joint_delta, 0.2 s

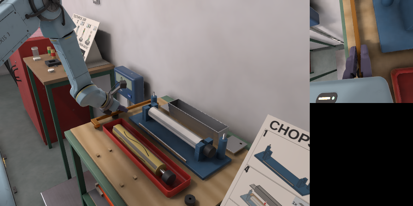R joints -33 59 -4 108 -156 44 -17, 622 240 39, 77 0 -63, 0 -100 0, 8. Torso joints 579. Base. Camera 213 -495 533, 53 69 -49, 79 -61 1

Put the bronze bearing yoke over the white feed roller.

R498473497512515485491492
